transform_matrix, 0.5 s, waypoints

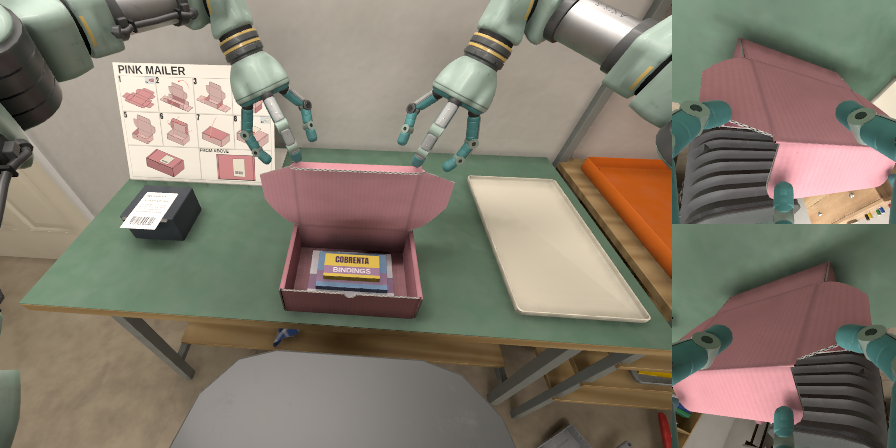R 559 -115 247, -22 38 -90, -82 -58 -4, 88, tips 0 -52 147, 45 26 147, -45 26 146. L 560 117 247, -23 -39 -89, 82 -58 4, 88, tips 0 52 147, 45 -26 146, -45 -26 147. Base. Head 4 46. Camera 108 6 533, 69 5 -72, 7 -100 0
right matrix: 0.534 -0.815 -0.225 0.559 -0.720 -0.577 0.385 -0.115 -0.444 -0.043 -0.895 0.247; gripper: 0.088; thumb: 0.000 -0.052 0.147; index: 0.045 0.026 0.147; middle: -0.045 0.026 0.146
left matrix: 0.532 0.815 -0.228 0.560 0.719 -0.578 -0.387 0.117 -0.447 0.043 -0.893 0.247; gripper: 0.088; thumb: 0.000 0.052 0.147; index: 0.045 -0.026 0.146; middle: -0.045 -0.026 0.147
base: 0.000 0.000 0.000
head: 0.069 0.802

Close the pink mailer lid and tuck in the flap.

right matrix: 0.483 -0.847 -0.221 0.562 -0.735 -0.529 0.423 -0.118 -0.476 -0.042 -0.879 0.223; gripper: 0.081; thumb: 0.000 -0.048 0.147; index: 0.039 0.023 0.147; middle: -0.039 0.023 0.146
left matrix: 0.485 0.847 -0.219 0.562 0.734 -0.530 -0.426 0.119 -0.476 0.046 -0.878 0.222; gripper: 0.081; thumb: 0.000 0.048 0.147; index: 0.039 -0.022 0.146; middle: -0.040 -0.023 0.147
head: 0.068 0.802
